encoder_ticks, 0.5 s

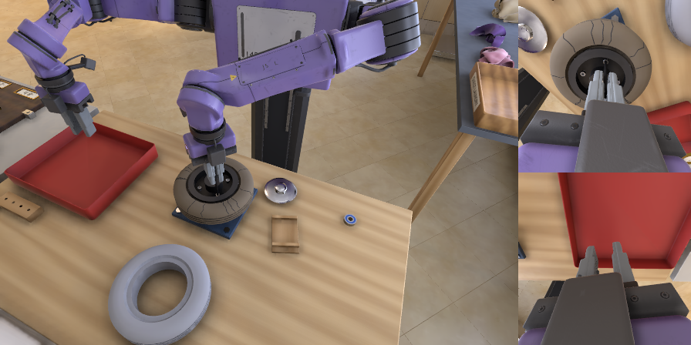R joints 115 86 69 112 -49 -115 63, 431 -420 172, 0 0 -100, 0 -100 0, 25. L joints 110 2 67 80 -40 -87 134, 483 -63 144, 0 0 -100, 62 -78 0, 8. Torso joints 713. Base. Camera 898 123 637, -67 -13 -73, -22 98 2
3358,3031,2835,3317,1489,745,2761,25,3303,2076,2808,2961,1598,1059,3568,8,713,0,0,2048

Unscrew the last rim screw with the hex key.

3359,3030,2836,3316,1491,743,2762,25,3271,2097,2863,2963,1572,1000,3373,0,712,0,0,2048
